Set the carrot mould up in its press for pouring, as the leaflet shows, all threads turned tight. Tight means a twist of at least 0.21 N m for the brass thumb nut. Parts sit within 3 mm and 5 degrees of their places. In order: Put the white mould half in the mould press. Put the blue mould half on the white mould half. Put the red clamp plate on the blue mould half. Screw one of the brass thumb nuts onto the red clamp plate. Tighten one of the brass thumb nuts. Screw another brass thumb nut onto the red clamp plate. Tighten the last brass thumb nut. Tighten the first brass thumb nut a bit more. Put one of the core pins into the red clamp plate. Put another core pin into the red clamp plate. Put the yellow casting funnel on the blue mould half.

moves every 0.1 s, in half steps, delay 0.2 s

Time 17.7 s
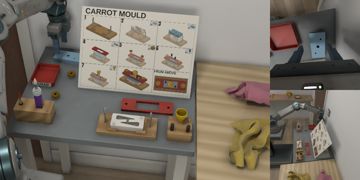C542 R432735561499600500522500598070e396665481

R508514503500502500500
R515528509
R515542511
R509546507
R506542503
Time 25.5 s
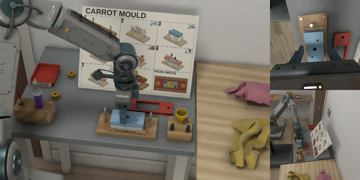C542 R495736471500600499513501599066e422629457

R558510575
R553518573500498500500
R542516558500498500500
R528514539
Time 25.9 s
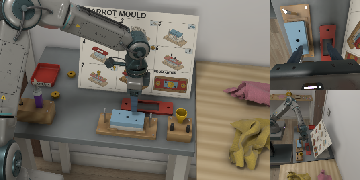C542 R507735486500600499512501599072e431640467

R514506519
hold
hold
R500500500
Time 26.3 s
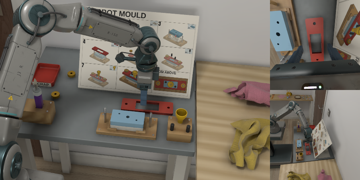C542 R512737494499600499511501599072e435644469

R500502500
R500514502
R498528502
R498540502
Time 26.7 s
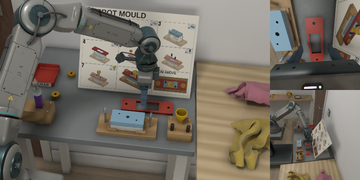C542 R512737494500600500511500599072e435644469

R498544502502500502500
R500540500
R500532500500500500500
R500522500
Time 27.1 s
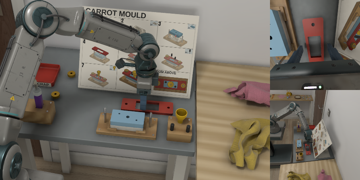C542 R512745494499600500511500599072e436647471

R500516500e499512508
R500508500
hold
hold
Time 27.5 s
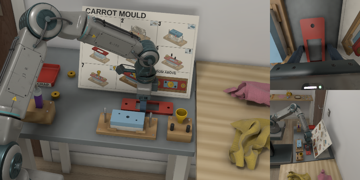C542 R512750494499600500511500599072e437650473

R500500500500500500460
R500500500500500500460
R500500500500500500460
R500500500500500500490
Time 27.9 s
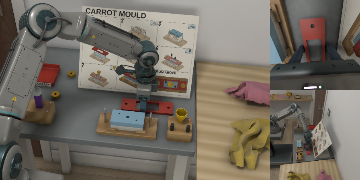C542 R512751494499600500511500599057e437650473

R500500500500500500490
R500500500500500500490
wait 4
R498478496
R495454490
R484432478500502500500
R470422465
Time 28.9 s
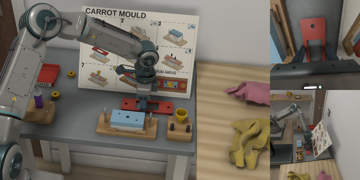C542 R512749494499600500511500599057e437649472

R458422446500502500500
R451432434e449434449
R451452431500502502500e451444451
R453474430
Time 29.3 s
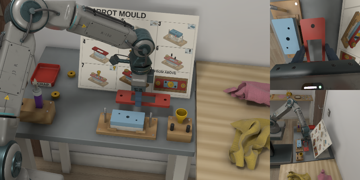C542 R504732485500600501513499599057e426633462

R462490441
R474498458
R486502479
hold
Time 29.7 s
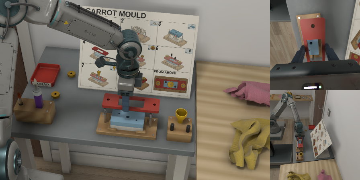C542 R496726473499600501513499599057e421626454

R500500500
hold
R500502500
R500510500
R500518502498500498500
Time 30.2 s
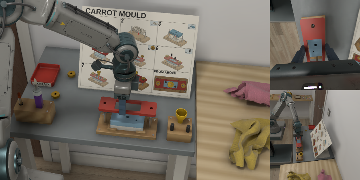C542 R494727470499600500513500599057e420625452

R502520502
R500516500
R500512498
R500512500
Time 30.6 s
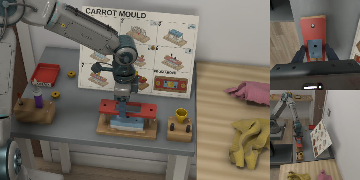C542 R494730470500600499513501599057e420627455

R500514502
R500514500
R500512500
R500512500
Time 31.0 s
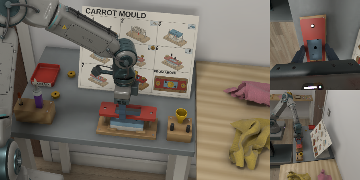C542 R494733470500600499513501599057e421627455

R500512500
R500512500
R500514500
R500514500
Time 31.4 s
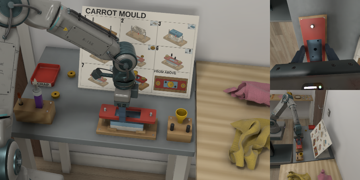C542 R494735470499600499513501599057e422628456

R500510500500498500500
hold
hold
R500506500
R500502500500500500500
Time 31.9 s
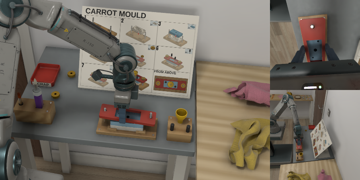C542 R494737470499600500513500599057e423629457

R502500500
R502498500
R502500500500500496500
R502502500499500494500
R502504500499500492500
R500506500499500492500
R500504500499500494500
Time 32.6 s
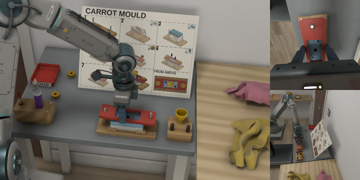C542 R494737470502600499513500599057e421628457

R500504500499500494500
hold
hold
hold
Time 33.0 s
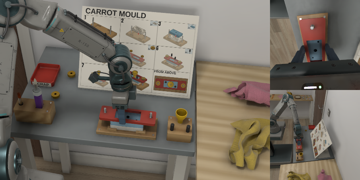C542 R494738470507600499513500599057e419628457

R500502500500498500511
hold
R500500500
hold
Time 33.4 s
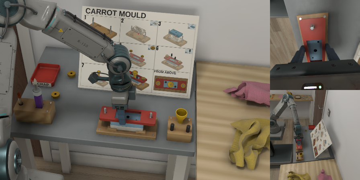C542 R494738470507600499513500599068e419628457

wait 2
R498480500e490498499
R494460503498496502500e481490488
R479452514498482502500
R462456526498464502500
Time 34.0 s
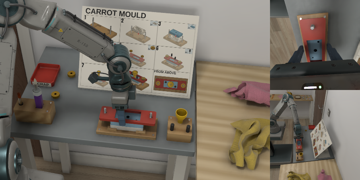C542 R494735470507600499512501599068e417627456

R440464542496442502500
R423476556494424503500
R416488563494414503500
R414496563496412504500e480486476
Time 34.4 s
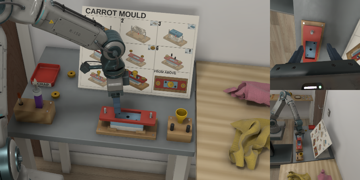C542 R484726477506600499479502598068e411621447

R416502563496412504500
R416504563496414502497
R418506562496414502500
R420508562496412502500
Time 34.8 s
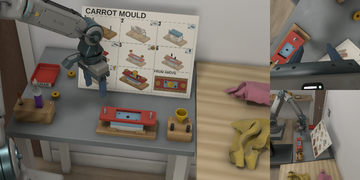C542 R466726491504600499423504564068e407619443

R424510564496412502500
R426510564498414502500e492512519
R432512563498414502500e492516525
R436516565498412502500e499520530
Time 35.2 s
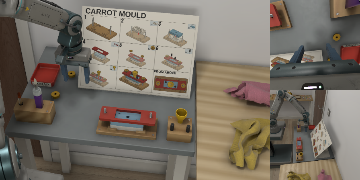C542 R451727503503600499401504512065e406620444

R451522569498412502500e506526540
R465524572498414502500
R485528576498418502500
R503530574498424502500
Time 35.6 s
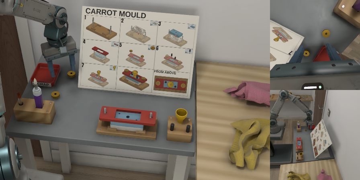C542 R437731519502600499419501442065e406626453

R516526559500440502500
R518518542500460502500
R510508521502480500500
R505502508502492500500
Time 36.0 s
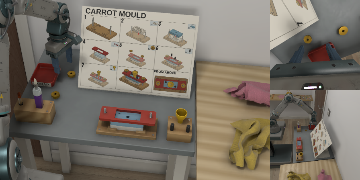C542 R437737533500600499454499411065e411633462

hold
hold
R503514492
R507526485
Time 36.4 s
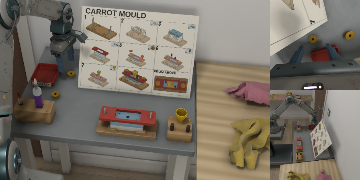C542 R439738535500600500463500407065e413634463

R509532485
R507534489
R503534494e497514512
R500532498
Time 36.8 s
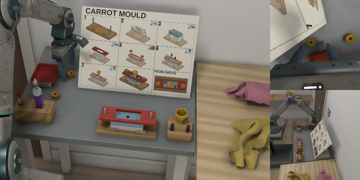C542 R440742533500600500463500407065e414635464

R500526500
R502518500
R500508500
hold
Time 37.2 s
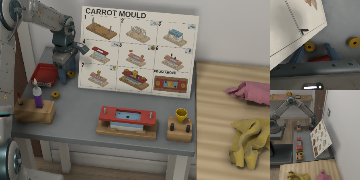C542 R440749532500600500463500407065e414638467

R500500500
R502500500500500500460
R500500500500500500460
R500500500500500500460
